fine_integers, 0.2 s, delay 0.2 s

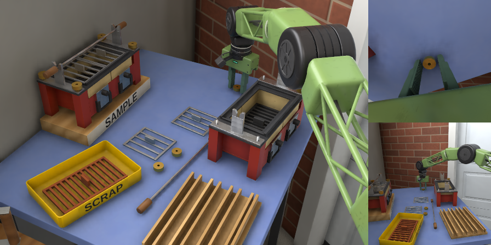R 1150 -189 3, 0 0 -100, 88 47 0, 36. Base. Camera 66 416 797, 74 -29 -60, -35 -93 1
114988,-18853,323,-16114,-26950,3,3626,0,0,0

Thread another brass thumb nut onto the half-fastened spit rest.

114969,-18847,369,-16119,-26956,-3,174,0,1,2
